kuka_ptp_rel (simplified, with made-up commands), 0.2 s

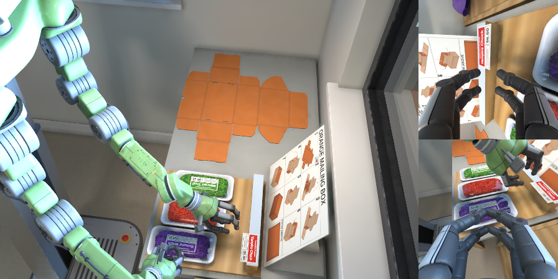R joints 33 -12 56 53 107 -141 48, 477 -235 902, 19 77 -61, 97 -25 0, 0, tips 18 -9 146, 18 4 146, -18 7 146, -18 -6 146. L joints -38 1 55 33 -20 -61 67, 640 -94 880, 77 -1 -64, -64 1 -77, 28, tips 18 22 146, 18 -22 146, -18 -21 146, -18 21 146. Torso joints 731. Base. Camera 648 -815 2104, -8 66 -75, 99 13 1

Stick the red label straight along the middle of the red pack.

R: PTP_REL {A1 -0.02, A2 0.11, A3 -0.08, A4 -0.07, A5 -0.05, A6 0.05, A7 -0.04}
L: PTP_REL {A1 0.97, A2 4.29, A3 -4.16, A4 -2.57, A5 -1.50, A6 3.01, A7 -0.04}
L: GRIP(19.8)
L: SET_thumb({thumb_x 0.0, thumb_y -4.0, thumb_z 0.0})
L: SET_index({index_x 0.0, index_y 4.1, index_z 0.1})
L: SET_middle({middle_x 0.0, middle_y 4.1, middle_z 0.0})
L: SET_ring({ring_x 0.0, ring_y -4.1, ring_z 0.1})
